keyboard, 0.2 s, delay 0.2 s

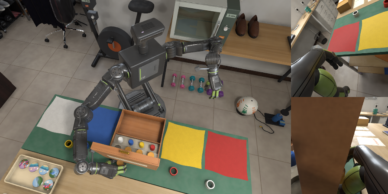R -134 1070 220, 46 77 43, 84 -24 -48, 54, tips 15 12 124, 24 81 125, 6 81 125, -10 40 66, -21 39 59. L 416 916 619, 0 100 -2, -35 2 94, 51, tips 15 -14 124, 23 -80 126, 6 -80 125, -10 -41 66, -21 -39 60. Base. Camera 1864, 1 84 54, 100 -1 0

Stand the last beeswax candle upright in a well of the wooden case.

R> r1
